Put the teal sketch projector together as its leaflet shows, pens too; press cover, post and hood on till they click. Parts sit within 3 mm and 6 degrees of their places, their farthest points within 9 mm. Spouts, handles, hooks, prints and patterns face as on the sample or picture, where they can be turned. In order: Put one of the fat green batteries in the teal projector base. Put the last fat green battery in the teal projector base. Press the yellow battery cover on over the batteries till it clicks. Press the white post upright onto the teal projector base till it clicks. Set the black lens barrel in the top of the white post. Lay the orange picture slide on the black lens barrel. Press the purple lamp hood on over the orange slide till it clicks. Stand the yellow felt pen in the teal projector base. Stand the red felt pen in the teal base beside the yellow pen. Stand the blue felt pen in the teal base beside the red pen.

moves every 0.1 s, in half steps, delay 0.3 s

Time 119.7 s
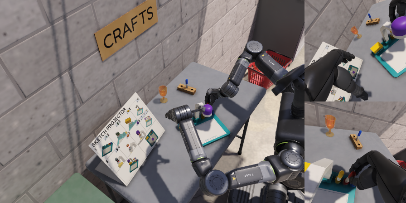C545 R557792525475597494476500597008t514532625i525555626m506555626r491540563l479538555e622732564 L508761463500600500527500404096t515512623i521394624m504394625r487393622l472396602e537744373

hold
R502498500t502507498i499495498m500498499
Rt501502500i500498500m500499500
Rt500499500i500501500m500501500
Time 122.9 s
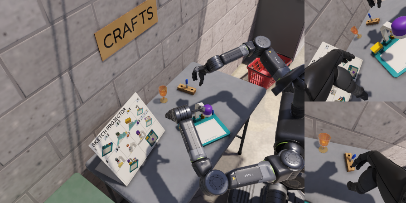C545 R542771561489599496457499590043t515518625i524575625m506576626r490540566l479539559e632727568 L508760463500600500527500404096t515512623i521394624m504394625r487393622l472396602e537744373

R461538587505486492500
R470560566506488494500
R483574543
R491570519502496498500e486526499
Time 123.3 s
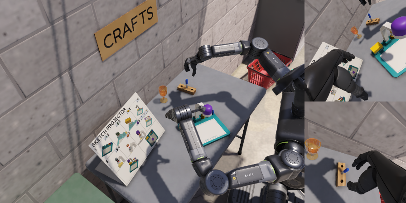C545 R533772581497600498447500585043t515518625i524575625m506576626r490540566l479539559e627730566 L508761463500600500527500404096t515512623i521394624m504394625r487393622l472396602e537744373

R498556504
R500534498
hold
hold
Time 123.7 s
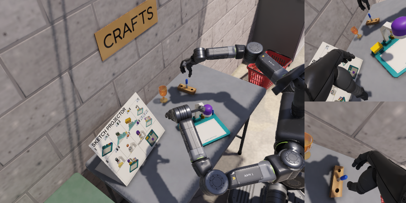C545 R530785590501600500443500582043t515518625i524575625m506576626r490540566l479539559e624736566 L508761464500600500527500404096t515512623i521394624m504394625r487393622l472396602e537744373

hold
hold
hold
hold
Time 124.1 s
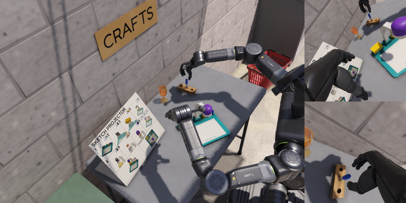C545 R530789590500600500443500582043t515518625i524575625m506576626r490540566l479539559e624737567 L508761463500600500527500404096t515512623i521394624m504394625r487393622l472396602e537744373

R500498498
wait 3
R504514498t500504500i500497500m500496500
R506530498t500507500i500495500m500494500
R506540500i500495500m500494500
R502534500t500506500i500495500m500494500
